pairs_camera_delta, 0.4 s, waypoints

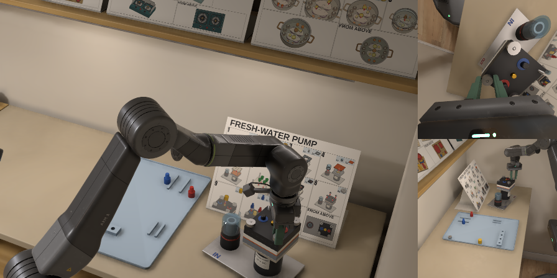R 178 249 1492, -4 83 56, -3 -56 83, 27. Base. Camera 1219, 4 -83 -56

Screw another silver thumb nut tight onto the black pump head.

position x=+0 y=+0 z=+0 rotation rx=-0.2 ry=+3.4 rz=+2.6 grip=-27 | base forward=+0 left=+0 turn_left=+0.0
